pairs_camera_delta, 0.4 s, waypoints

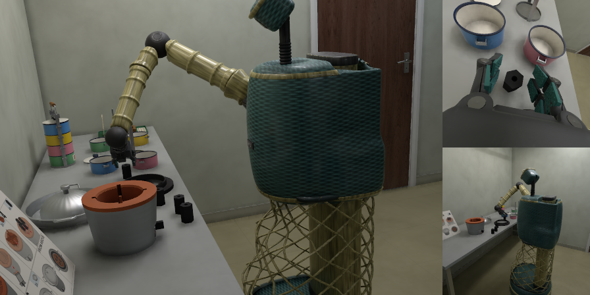R -421 57 1953, -5 41 91, 99 -12 11, 62. Base. Camera 639, -8 -96 -27

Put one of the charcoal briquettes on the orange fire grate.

position x=+0 y=+0 z=+0 rotation rx=-0.3 ry=+0.4 rz=+0.5 grip=-39 | base forward=+0 left=+0 turn_left=+0.0
